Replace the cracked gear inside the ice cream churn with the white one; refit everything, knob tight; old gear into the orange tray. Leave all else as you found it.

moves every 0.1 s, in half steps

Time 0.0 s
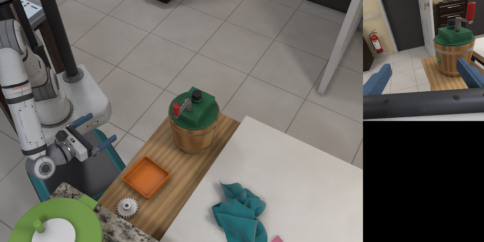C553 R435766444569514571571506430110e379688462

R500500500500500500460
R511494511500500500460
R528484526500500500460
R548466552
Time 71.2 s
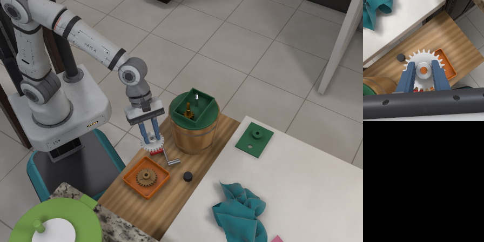C553 R478764431521588457410500457026e386681494

R577434594500472500500
R581444598500472500500
R585460603500472500500
R586478607500472500500
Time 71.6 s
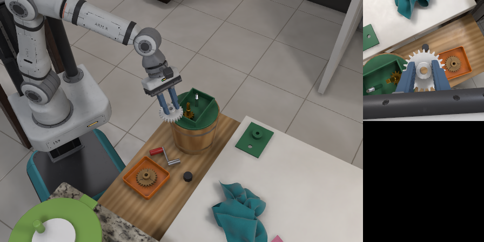C553 R494752451528588461420500440026e389682497

R584500607500476500500
R581524602502480500500
R568536585502486498500
R550538560
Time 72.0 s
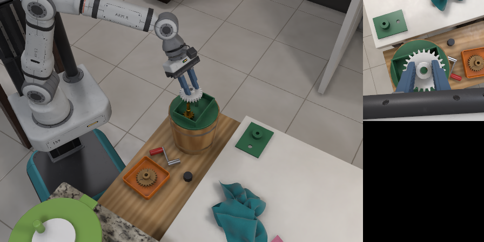C553 R510755471533588466429500430026e399684500

R530528534500498498500
R513516515
hold
hold
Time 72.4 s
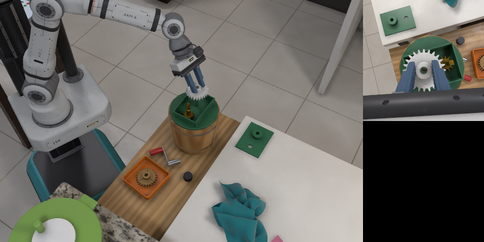C553 R514758476534588466430500429026e403685501

R502500498
R504502496
R502514496
R500528498
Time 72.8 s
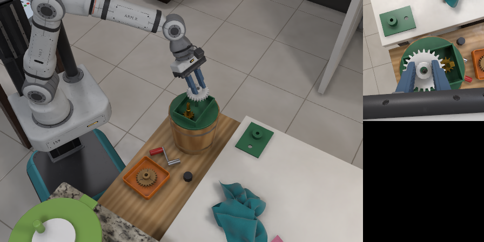C553 R514760475534588467430500429026e404686501

R500536500
R500536500
R500538500
R500536500
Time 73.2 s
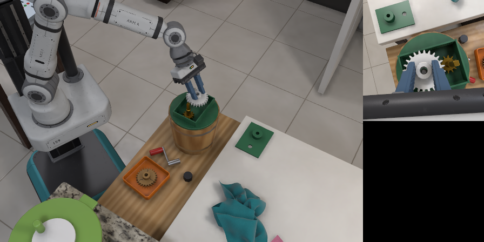C553 R514767476534588466430500429026e406686501

R500538498
R502538498
R502536496
R504538496500500502500
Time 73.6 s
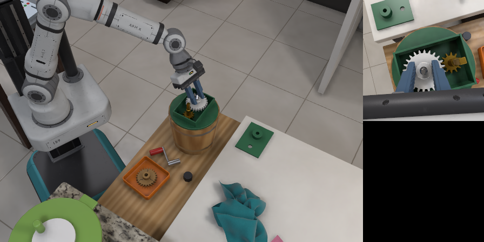C553 R514775476534588467430500429026e408687501

R504526496
R504518496
R504512494
hold
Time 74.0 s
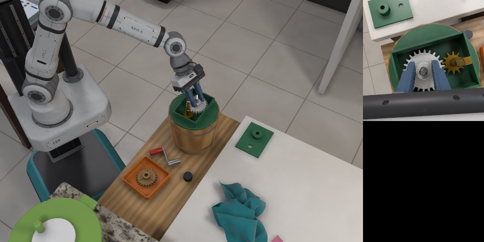C553 R514777476534588467430500429026e409688501

hold
hold
R502500498500500500500
hold
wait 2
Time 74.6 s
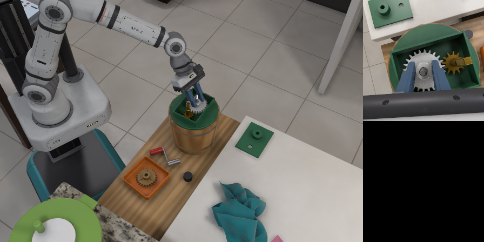C553 R514777476534588467430500429026e409688501

R500500500
hold
hold
hold
R500500500500500500517
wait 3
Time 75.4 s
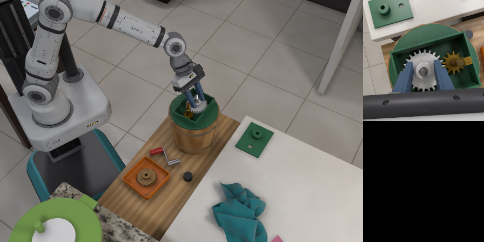C553 R514778476534588467430500429038e409688501

hold
hold
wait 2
R502478498500500500510
R504454496
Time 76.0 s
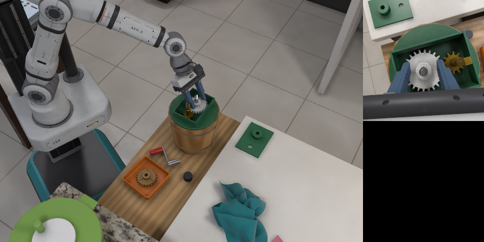C553 R514776476534588467430500429043e409688501

R506436496
R510436497
R537460491498502500500
R565494483498504500500
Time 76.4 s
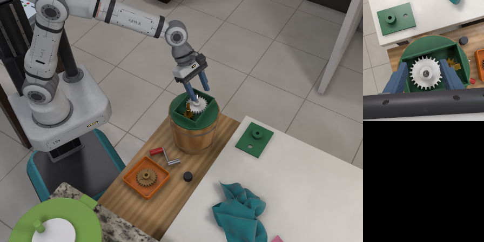C553 R517765475534588466430500429053e408687501

R594530477496506498500
R606550472496508496500
R608562472494510496500
R608570472494510496500
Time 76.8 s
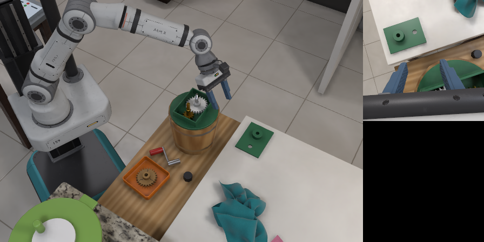C553 R537773470533586462426499433053e427699499

R606574474496508496500
R604576474496504496500
R600576473
R594574477
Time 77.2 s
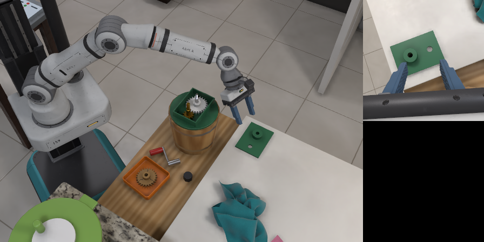C553 R558788464533585459423499436053e447718496

R574560481
R551544488500500498500
R526520496
hold
